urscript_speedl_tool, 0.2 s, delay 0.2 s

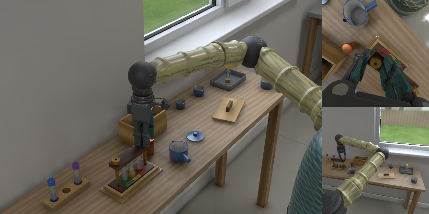R -63 863 1213, 0 100 1, -26 1 -97, 35. Camera 1001, -1 52 85, 100 1 0

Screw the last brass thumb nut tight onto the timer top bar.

speedl(in_tool([0.000, 0.000, 0.000, 0.00, 0.00, 0.00]), a=5)
rq_move(176)
